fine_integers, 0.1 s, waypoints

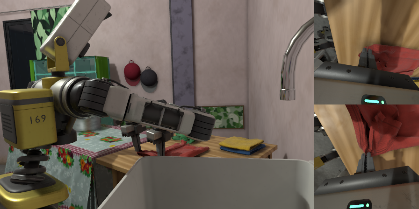R 407 -94 58, 11 11 -99, 99 -4 10, 3. L 410 61 58, 10 -10 -99, 99 -3 10, 3. Base. Camera -324 -832 400, 69 71 -12, 71 -70 -5
40655,-9447,5771,-22424,-21741,-2443,334,41000,6055,5778,21604,20839,46,251,0,0,0

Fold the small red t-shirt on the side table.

41401,-9408,7189,-22184,-21509,-1797,9,41810,5989,7214,21840,21081,-589,112,-3,0,-1
